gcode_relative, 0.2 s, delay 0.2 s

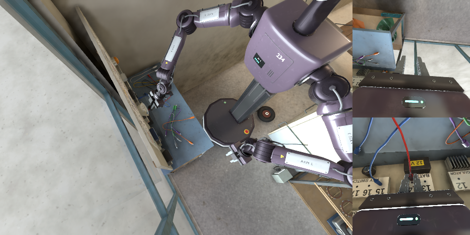R 656 -249 108, 59 0 -81, 0 100 0, 11. L 407 269 166, 30 0 -96, 0 100 0, 30. Base. Camera 677 209 1125, -12 -29 -95, -87 50 -4

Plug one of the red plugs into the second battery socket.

T1 G91 G1 X7.2 Y0.3 Z0.9 A0.0 B0.0 C0.0 S0.0
T2 G91 G1 X0.3 Y0.1 Z-0.2
